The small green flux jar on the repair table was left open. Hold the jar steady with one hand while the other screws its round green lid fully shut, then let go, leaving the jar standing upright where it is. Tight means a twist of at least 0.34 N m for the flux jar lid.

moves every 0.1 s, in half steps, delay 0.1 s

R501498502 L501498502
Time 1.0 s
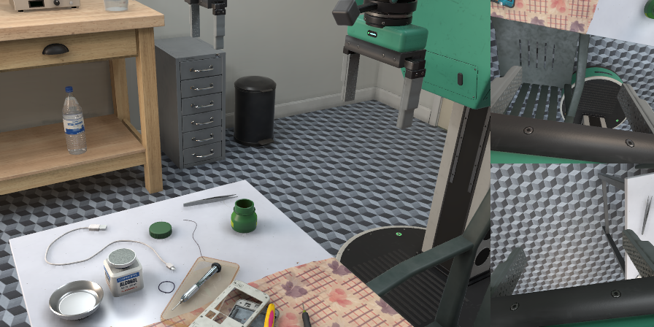C526 R480571536501600501549500413110e508527624 L549568427500600501451499587110e642525416

R503500497499502498500 L497500503
R506504492499506496496 L490504506498500501494
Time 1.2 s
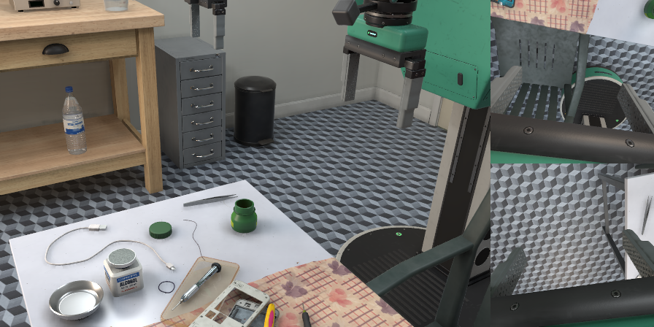C526 R480571536501600500549500413110e508527624 L549568427500600501451499587110e642525416

R510512481495512491500 L476512513498502504500
R515518468493520485497 L463520519497504505496
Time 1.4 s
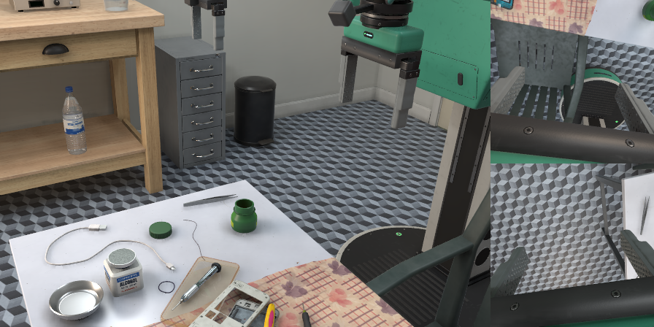C526 R480572535503600500546498411106e508528623 L547569428499600500451499587104e641525416

R518524460490526479500 L453526522497504505500
R519526457490528479500 L450528522497502505495
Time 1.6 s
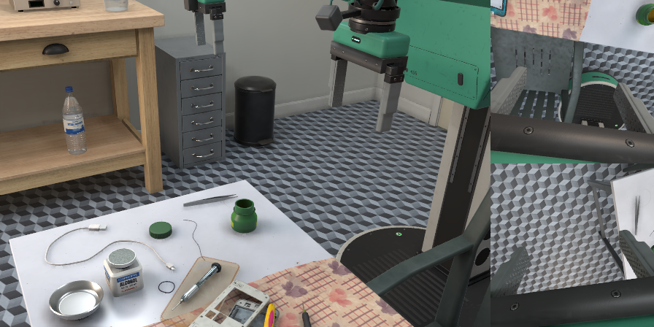C526 R482574532508600497540494409103e507530621 L544571429497600499452499588100e638525417

R519526457490526479500 L449528523497502508500
R520524459490526479494 L452526524497504508496
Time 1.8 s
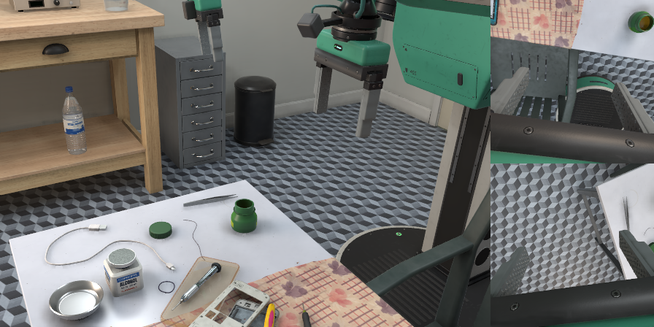C526 R484578526517598491527487405103e506533619 L537575432495600498453499588095e633527418

R520524459489528478500e496526480 L453526522497504508500e458506516
R519526457489528478500e496526483 L450528522497504508495
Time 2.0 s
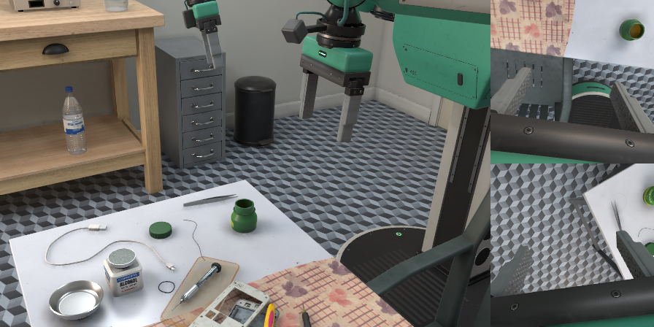C526 R486581521524596486515482403097e505536616 L531578434492600497454499589091e629528419

R519526457490526479500 L450530522495504507500
R517526459489526481495 L449530521497504505496
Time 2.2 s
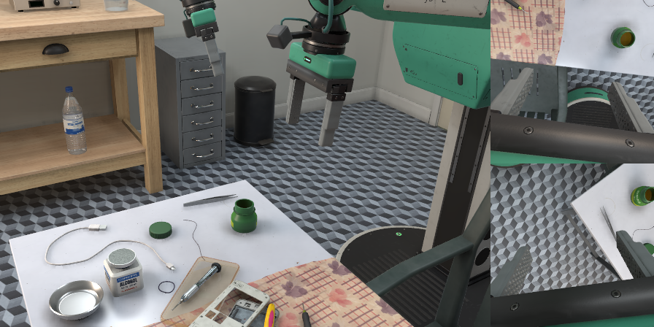C526 R488583517528594481506478403097e505538615 L527581436490599496455499589086e624528421

R517528459489528481500 L450528522498504507500
R517528459490528479497 L452530521497504508495
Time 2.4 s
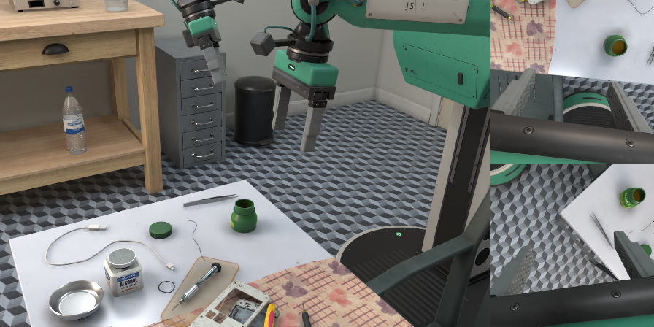C526 R489586512533591474494474403092e504542614 L521584438488599495457499590082e619530423

R516528457489526478500 L450530519497502508500
R514528458489526478497 L452532518497502508496
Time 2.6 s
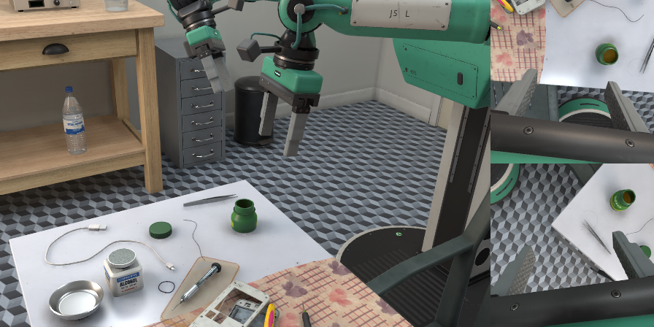C526 R492590506538586465479472406089e504546613 L514589441485599494458499591077e615532425

R513530460490528479500e499530490 L450532519497504508500
R514528461490528479497e499532493 L452532518497504508495e457518527
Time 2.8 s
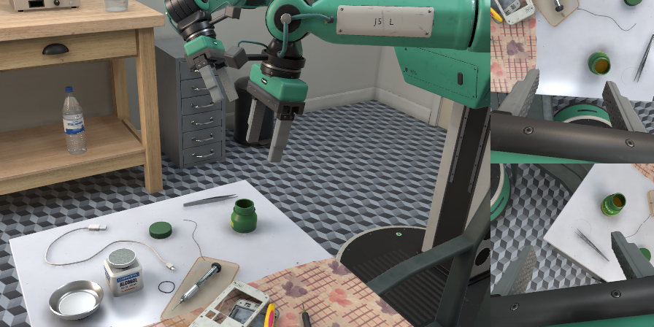C526 R493594502541581458467471410086e504550612 L508593443482598493459499591073e611534427

R512528463490528479500e500540494 L453532517497504508500
R512530463489526481497e500538494 L453532517498504507496
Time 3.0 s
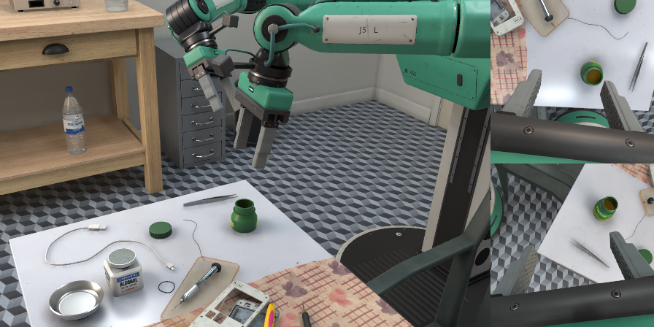C526 R494597497543576451455471416083e504553612 L502596444479597492460499592068e607536430

R512532463489528481500e500542494 L453536517498504507500
R511530464490528479500 L452534515497504508500
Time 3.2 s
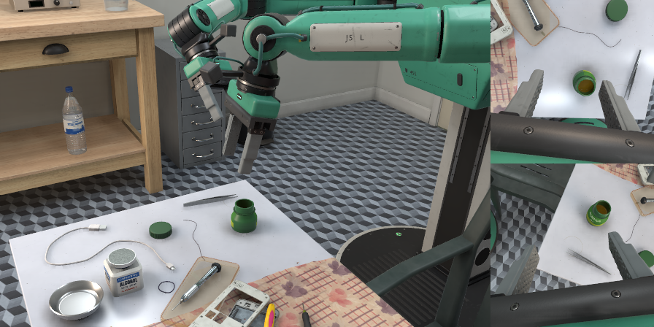C526 R495601493543571444444471422080e504557612 L497601446477597492462499592064e602538432

R511532464489528478500 L454536514497504508500
R509534465489526478500 L454536514497502508500
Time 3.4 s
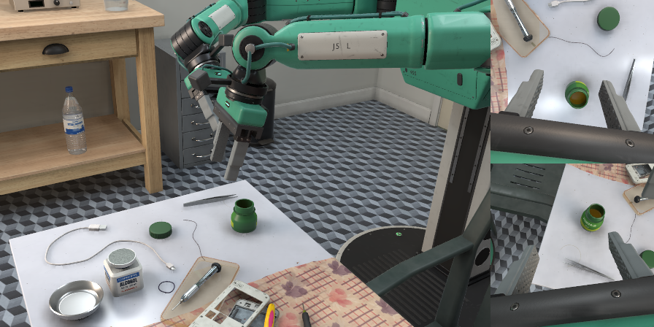C526 R496605489542565437434474430080e504561612 L491605448474596491463499593064e599541435

R508536467490526479500 L455536513497502508500
R508536467490528479500 L455538513498504507500
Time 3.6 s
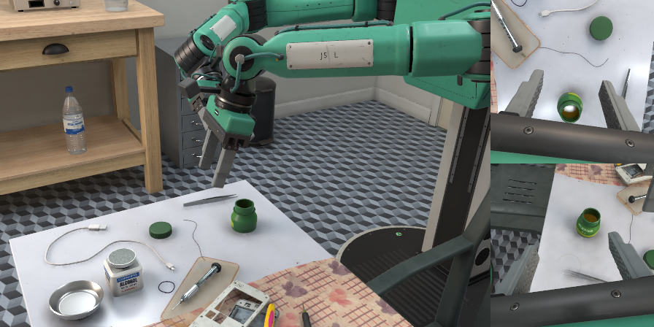C526 R497609485540559430425477438080e504567611 L486609449471595490464499593064e595544438

R506534468490528479500 L455538510498504507500
R508536469490528479500 L455540510497504508500
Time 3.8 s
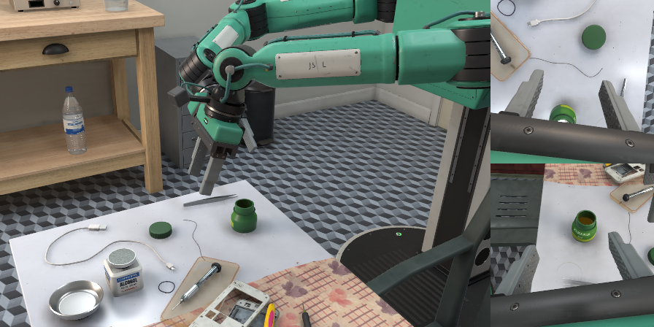C526 R498613481537554424417482447080e505571611 L481614450469595490466499594064e591547442

R506538471489528481500 L457540508497504508500
R505538472489528481500e512546492 L458542507497504508500e467536545
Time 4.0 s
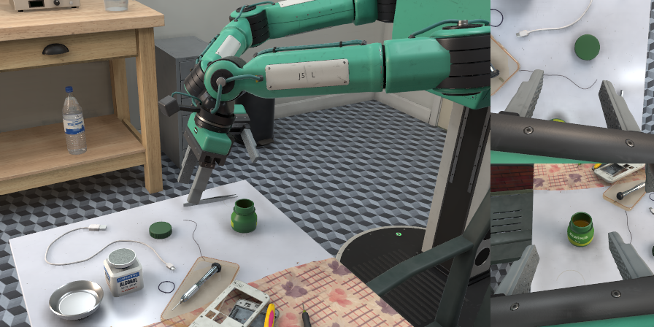C526 R498618478532548419411487457080e506576611 L475618451467594489467499594064e587551446

R503536476491526481500e512540492 L464540505498502507500
R504534480493522482500e512538489 L469534504498502507500
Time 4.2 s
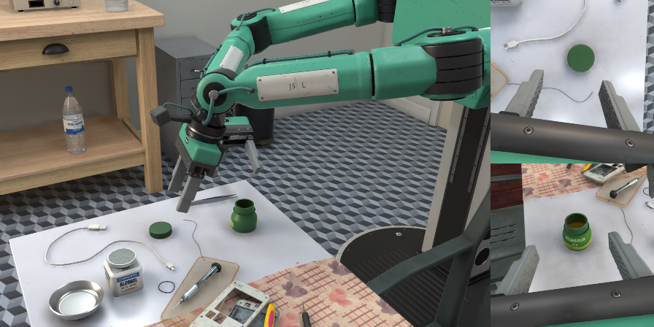C526 R499622474527543414406492467080e507581611 L471623452464593489468499595064e584555450

R502526485494516487500 L477528501498502507500
R501514492496512493500 L487516501
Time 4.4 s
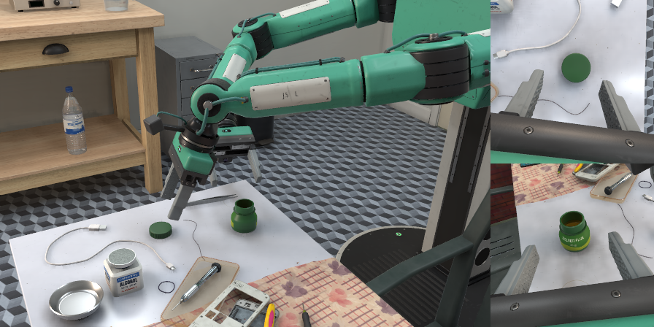C526 R499626472523539411403498474080e508585610 L467627452462592489469499595064e581559454

R505506496497506497500 L496508501
R504500499499502498500
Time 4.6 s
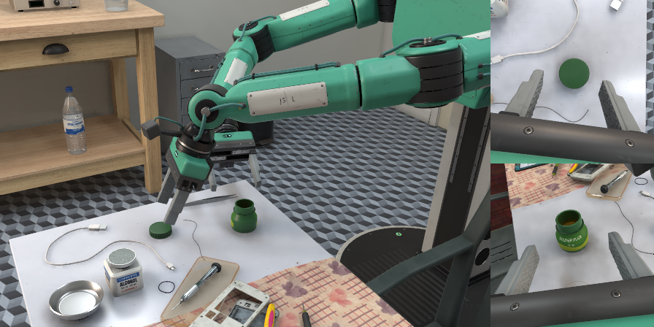C526 R499627472520537409402500478080e509587610 L466629452461591489469499595064e580561457

hold
hold
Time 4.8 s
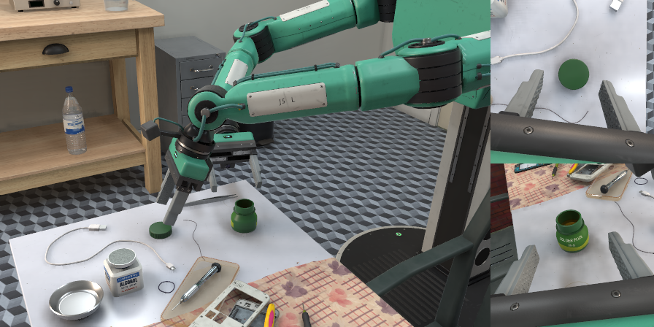C526 R499628472520537409402500478080e509587610 L466629452461591489469499595064e579561457

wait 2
R503496500 L506494500
hold
